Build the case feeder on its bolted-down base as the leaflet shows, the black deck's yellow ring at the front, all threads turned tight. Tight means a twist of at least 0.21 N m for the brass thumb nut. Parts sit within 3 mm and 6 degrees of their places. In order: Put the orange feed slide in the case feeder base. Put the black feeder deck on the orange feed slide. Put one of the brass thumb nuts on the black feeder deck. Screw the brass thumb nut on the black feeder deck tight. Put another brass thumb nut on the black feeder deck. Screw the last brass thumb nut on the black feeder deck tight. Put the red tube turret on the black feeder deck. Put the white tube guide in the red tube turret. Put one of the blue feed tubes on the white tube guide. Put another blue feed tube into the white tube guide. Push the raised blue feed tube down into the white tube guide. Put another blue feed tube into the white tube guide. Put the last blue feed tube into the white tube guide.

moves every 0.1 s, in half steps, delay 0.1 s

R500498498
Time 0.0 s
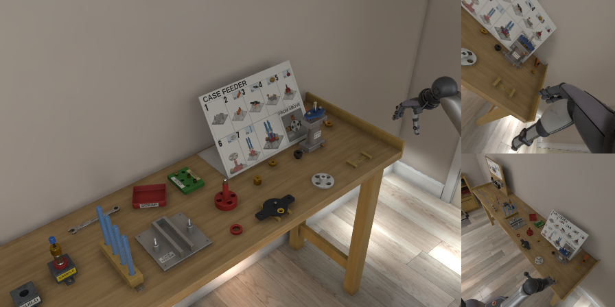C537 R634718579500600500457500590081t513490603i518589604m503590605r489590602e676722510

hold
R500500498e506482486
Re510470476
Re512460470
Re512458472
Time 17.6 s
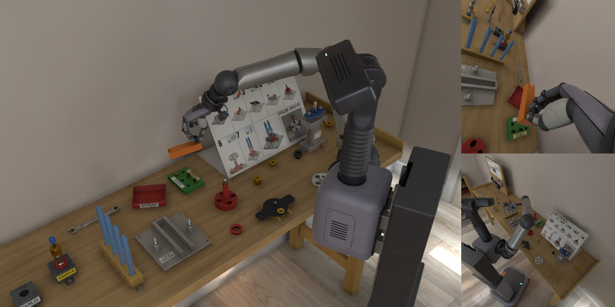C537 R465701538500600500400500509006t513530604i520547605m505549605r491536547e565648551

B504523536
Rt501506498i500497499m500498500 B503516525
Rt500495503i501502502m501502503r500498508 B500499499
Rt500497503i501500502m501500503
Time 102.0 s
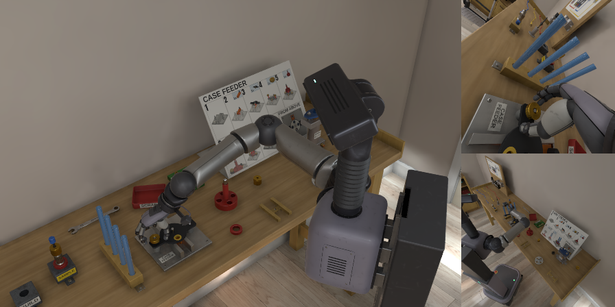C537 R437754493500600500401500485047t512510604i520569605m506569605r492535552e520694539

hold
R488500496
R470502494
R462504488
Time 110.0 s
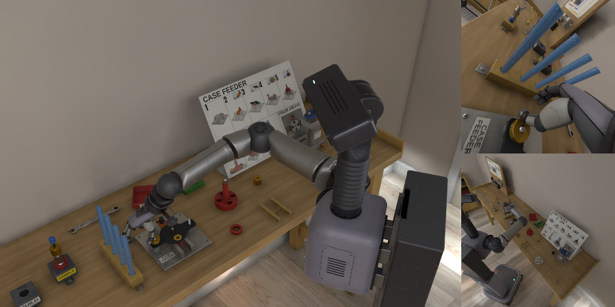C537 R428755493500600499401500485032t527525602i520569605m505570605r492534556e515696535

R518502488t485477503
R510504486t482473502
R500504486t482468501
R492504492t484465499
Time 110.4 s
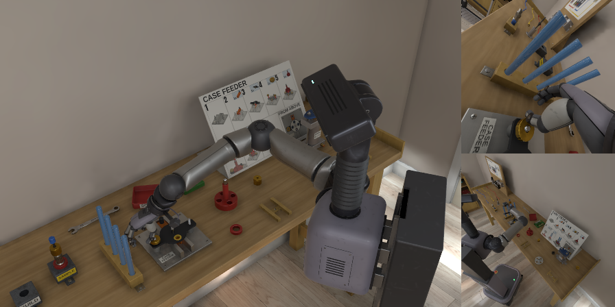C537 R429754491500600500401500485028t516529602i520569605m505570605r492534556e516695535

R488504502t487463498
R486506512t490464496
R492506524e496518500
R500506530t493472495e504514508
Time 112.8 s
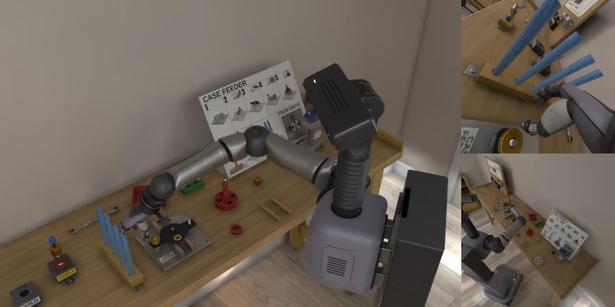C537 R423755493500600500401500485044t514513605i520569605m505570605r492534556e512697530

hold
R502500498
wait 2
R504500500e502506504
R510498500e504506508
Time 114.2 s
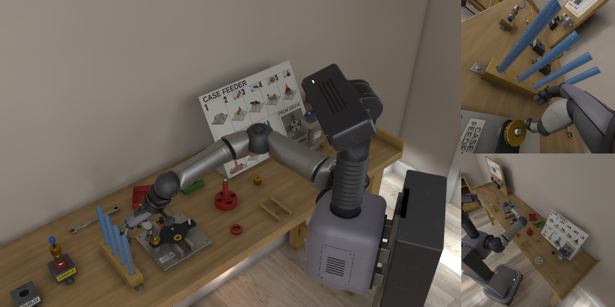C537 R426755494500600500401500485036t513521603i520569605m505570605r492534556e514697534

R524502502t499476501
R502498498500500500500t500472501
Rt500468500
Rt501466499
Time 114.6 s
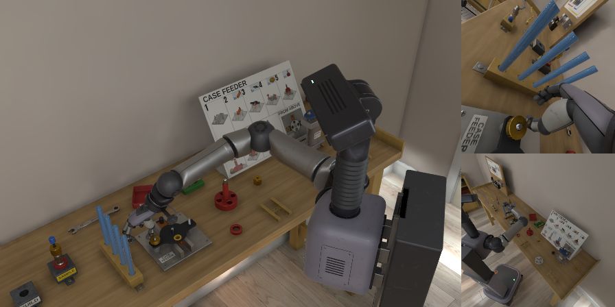C537 R427754494500600500401500485034t512523603i520569605m505570605r492534556e515696535

Rt501467497
Rt502468496
Rt502468496
R510502504t502469495
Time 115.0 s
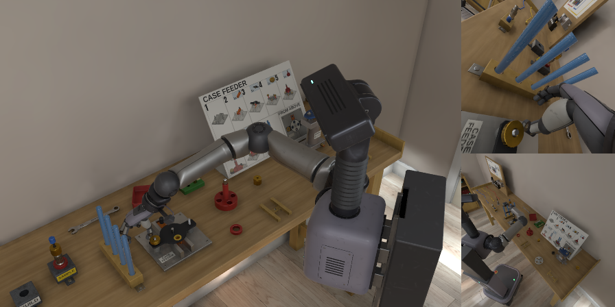C537 R425754494499600500401499485041t512516605i520569605m505570605r492534556e515697534

R502502512t503471496
R502502522t503474496
R522502526t502476496
R544502522t502482497
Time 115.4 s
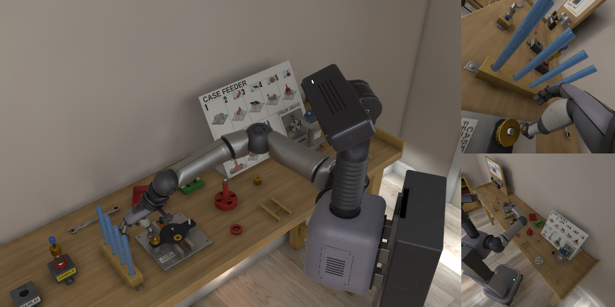C537 R425754497500600500401500485052t514505604i520569605m505570605r492534556e514697534

R554498504t503496498
R552498486t498510502e530490528
R544500470t496513503e518494516
R532498468t497513502e510494508
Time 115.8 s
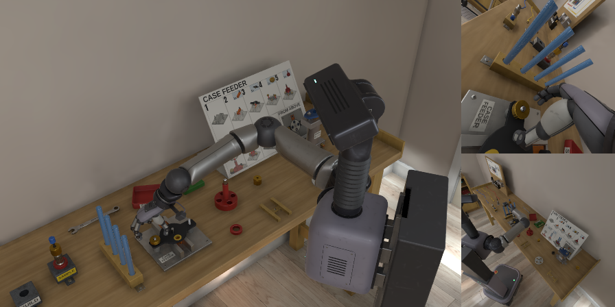C537 R434755497500600500401500485059t515498603i520569605m505570605r492534556e520695539

R518498476e502500502
Re500498500
hold
hold
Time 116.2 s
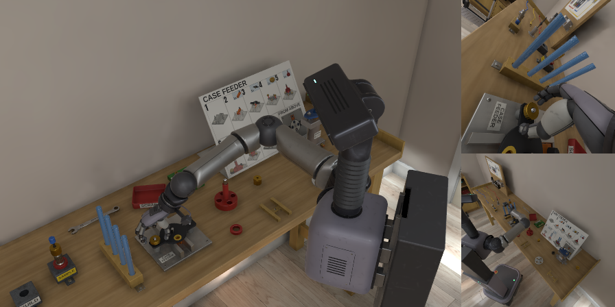C537 R437755494500600500401500485048t513509604i520569605m505570605r492534556e521695540

hold
hold
hold
R500498498
R498498498
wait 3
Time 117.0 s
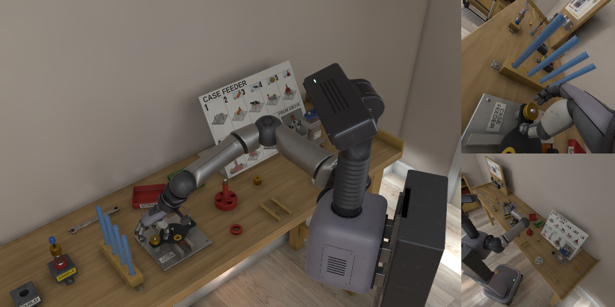C537 R436755494500600500401500485048t513509604i520569605m505570605r492534556e520695540

R502502496t499503501i500498500m500497500
R504506496t499511501i500489500m500489500
R504506496t500512500i500488500m500488500
Rt500511500i500488500m500488500
Rt500510500i500495500m500495500
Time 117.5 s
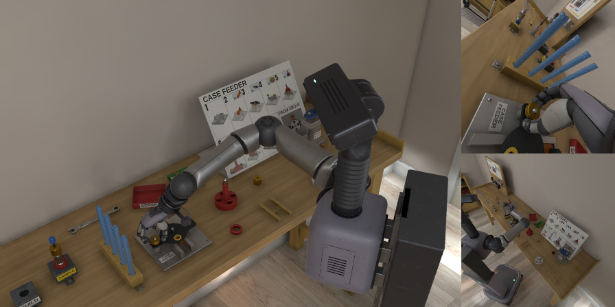C537 R437755493500600500401500485028t513519605i520559605m506559605r492534556e520695540

R502500498t500503499m500498499
Rt501514496i499493498m499493497r500500498
Rt503524491i498487496m499487494
Rt503526490i498486495m499486494r500500497
R502498498502502500500t503528489i498483495m500484494
R500498498502512500500t503527489r500500498
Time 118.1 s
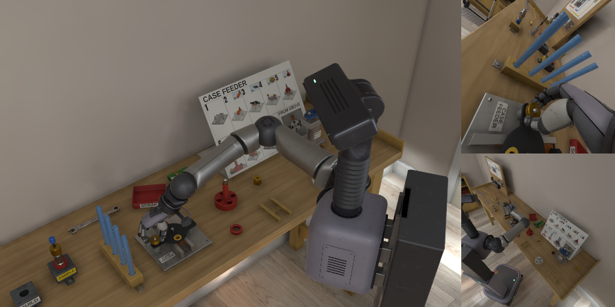C537 R437756493500600500401500485022t513522604i520557605m505557605r492534553e520695540

R500498498500524500500r500500498
R502498498500532500500i498484495r500500498
R502498498500534500500
R502500498500534500500r500500498
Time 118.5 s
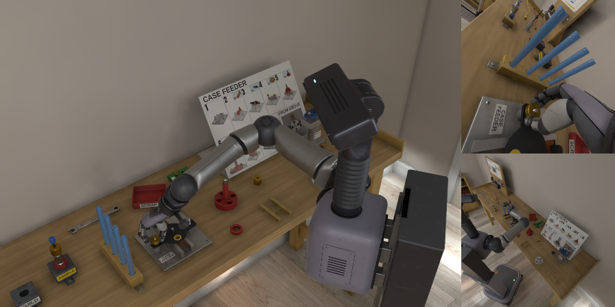C537 R437756493500600500400500496022t511522604i521556605m506557605r492534551e519694538

R502498500500534500500e488502488
R502498500500536500500t508528489i497486495r500501498
R502498500500536500500
R502498502500536500500t511528489m498483493
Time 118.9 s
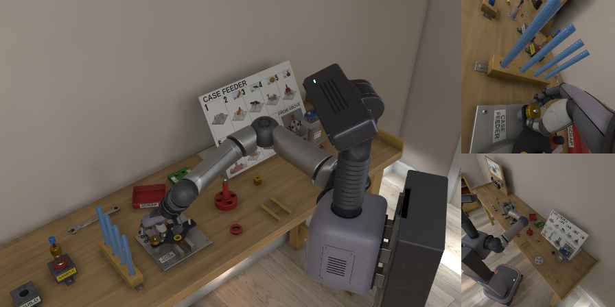C537 R437756493500600500401500516021t507523604i521555605m507558606r492534549e517694536

R502498502500536500500
R502498502502536500500t513528489r500501499
R504498502502536500500
R504498500500536500500
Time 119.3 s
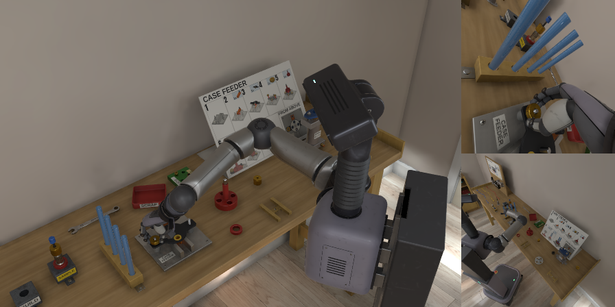C537 R437756493499600500407500536021t509522604i521555605m506557606r492535548e515693533

R502498498500536500500
R502498498500536500500e482506478
R502498498500536500500
R502498498500536500500
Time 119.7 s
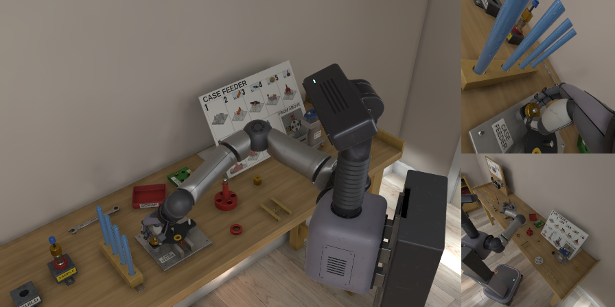C537 R437756494500600500417500555022t513522604i521556605m506557605r492536547e512692529

R502498498500536500500
R502498498500534500500
R502498498500534500500i496485494m499485493r500501499
R504498498500524500500
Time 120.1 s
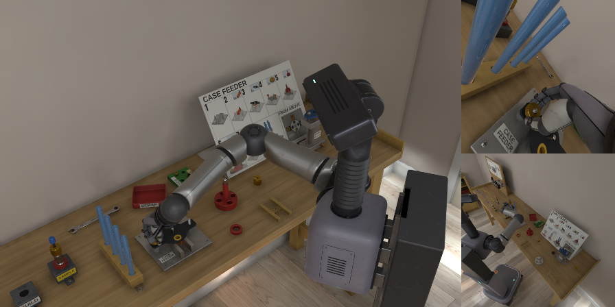C537 R437756493500600500430500571022t512522604i521556605m506557605r492536547e509693525

hold
R504498500t511528488i497485495m499484493
hold
hold
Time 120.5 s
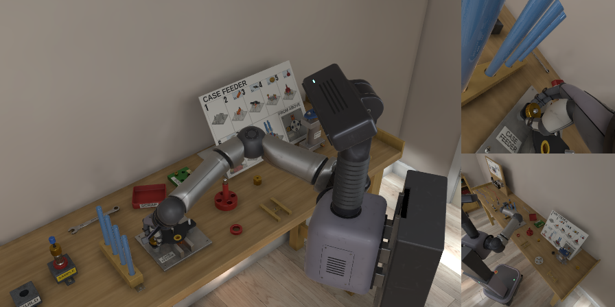C537 R436756493499600500437500578022t510522604i520556605m506557605r492537546e508693523

R502498498500500500500
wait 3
R502498498500500500500t512529488
hold
hold
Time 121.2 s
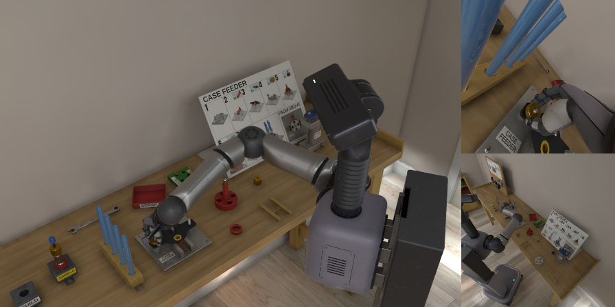C537 R436756493500600500437500577022t511522604i520556605m506557605r492537546e508693523

hold
R502498498500492500500t509521493i498489497m498488496
R504498500500480500500t503506499i499497499m499496499
R504498500500460500500t500499500i500501500m500501500
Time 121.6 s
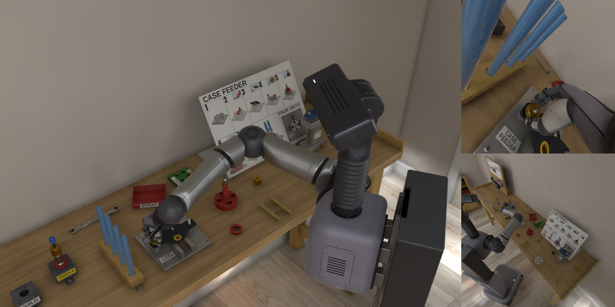C537 R436756493500600500434500575022t511522604i520556605m505557606r492537546e508693524

R502498500502444500500t500498500i500502500m501502500
R502496498502428500500t500497500i500503500m501503500e534500548
R502496498500416500500t499495500i500504500m501504500
R502496498500410500500t500495500i500505500m500505500r500499504
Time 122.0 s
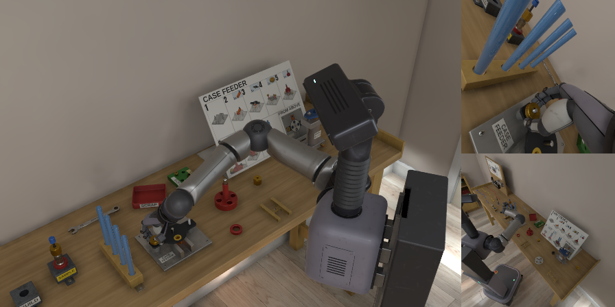C537 R437755493500600500412500548029t512519604i520560605m506560606r492537546e512692529

R500496498500410500500t501497500i500503500m499503500
R500496498500420502500m499501500r500499504e530514536
R500496498500434502500r500499505
R500498500500458502500
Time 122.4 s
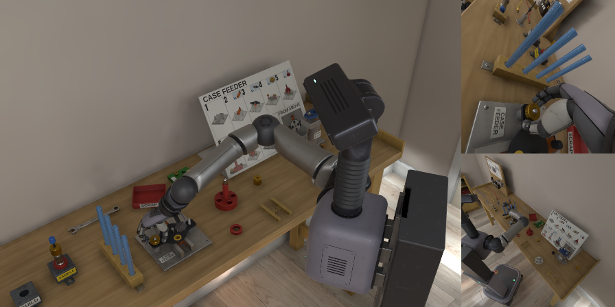C537 R437755493500600500400500498036t512515604i520563605m506564606r492535551e518693537

Rr500499504
hold
hold
R502498498
Rt500504500i500495500m500495499
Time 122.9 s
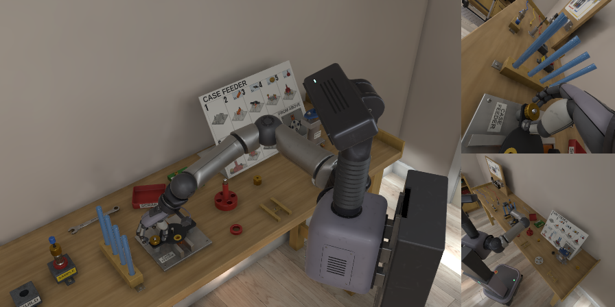C537 R437755493499600500401499485036t513515604i520563605m505564606r492534555e520694539

R502500498t500512500i500488500m500488499
R502502498t500507499i499497499m500496499
R502504498t500501500i500498500
R502504498500500498500t501509497i499494498m500495498r500500499
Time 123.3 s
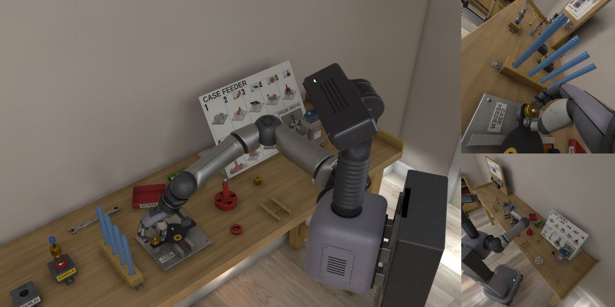C537 R437755493499600500401499485026t513520605i520558605m506558605r492534555e520694539

Rt502520494i499487497m499489497r500500497
Rt503528490i498483495m499485495
R502500498500512500500
R502500498500522500500t503527489r500500498
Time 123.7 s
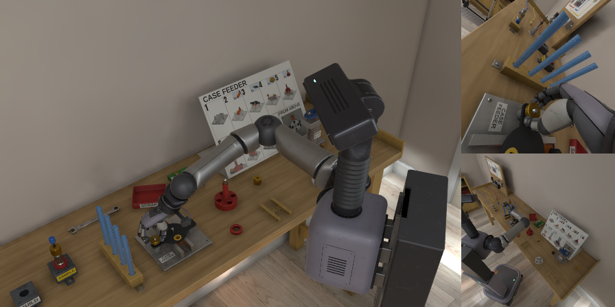C537 R437756493500600500401500485022t513522604i521556605m505557605r492534553e520694539

R502500498500532500500r500500498
R500500498502534500500r500500498
R500500498502536500500
R500500500500536500500t506527490m500486494r500500498e488502488
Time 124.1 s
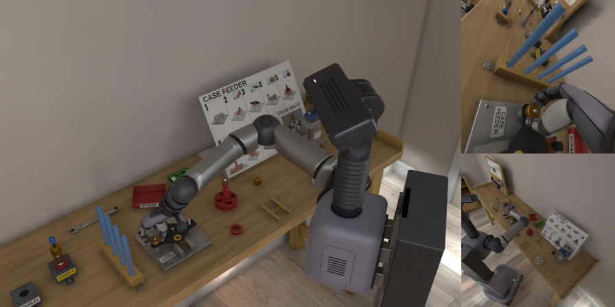C537 R437756493500600500400500503021t509522604i521555605m505557605r492534551e519693538

R502500500500536500500
R502500500500534500500t509527489r500500498
R502500502500528500500
R502500502500520500500t512527490m498484494r500501499
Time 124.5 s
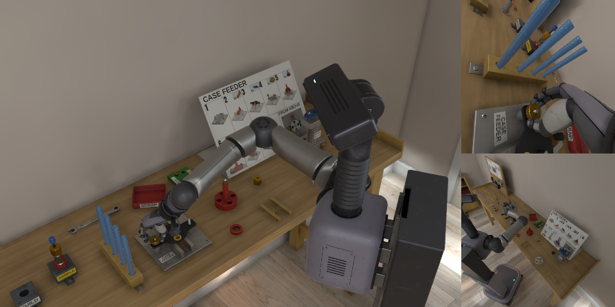C537 R437756493499600500403499523021t506523603i522554605m507558605r492534549e517693535

R502498502500516500500
R502500502500514500500t515527490
R502500502500514500500r499501499
R502498500500500500500
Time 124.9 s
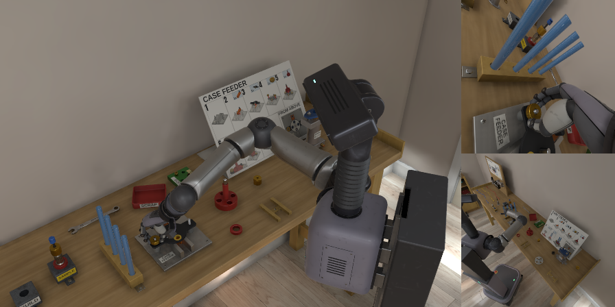C537 R437756493499600500405499532020t506523603i522554605m505558605r492535548e515692534

Rt516527489
hold
Rt517528489i495486495
hold
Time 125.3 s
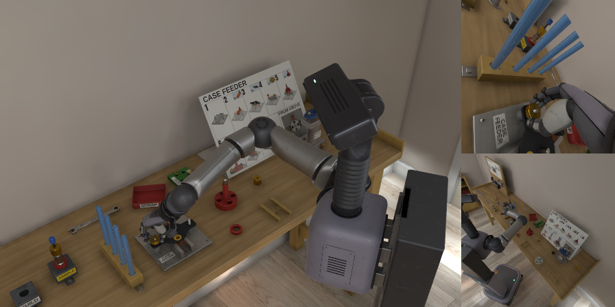C537 R437756493499600500405499530020t507523603i522554605m505558605r491536547e516692534

Rt512525491i496486495m500486494
Rt507512497i499494498m500493498
Rt499500500i501500500m500501500
Rt499499500i501501500m500502500
Rt500497500i500503500m500503500
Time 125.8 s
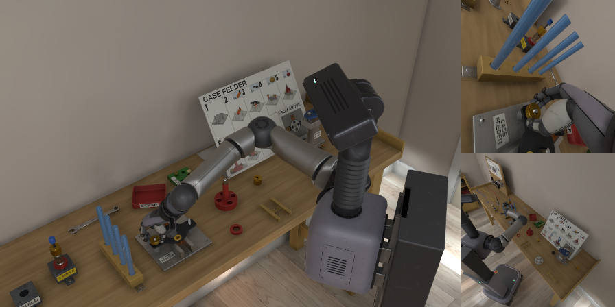C537 R437755493499600500405499530023t507522604i522555605m505559605r491536547e516692534

Rt501496500i500504500m500503500
Rt503493500i500508500m500506500r500499503
Rt504495501i498506500m500503500r500499504
Rr500499504
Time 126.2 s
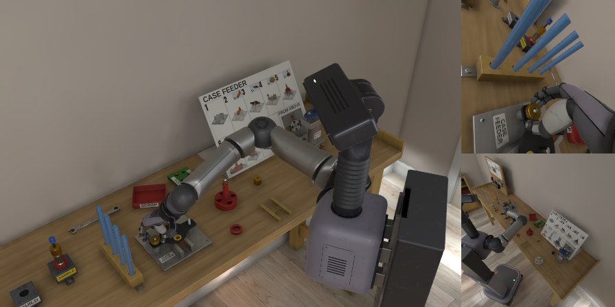C537 R437756493499600500405499531032t508517604i523560605m505563605r491536547e516692534

Rt503499501r501499505
Rt502500500i499500500
Rr500499503
Rr500500502
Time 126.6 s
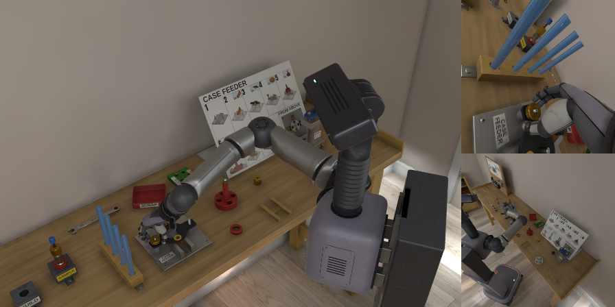C537 R437756493499600500405499531037t512514605i520564605m505564605r492534553e516692534

hold
R500496498
R500488498
R500478498
R502462498
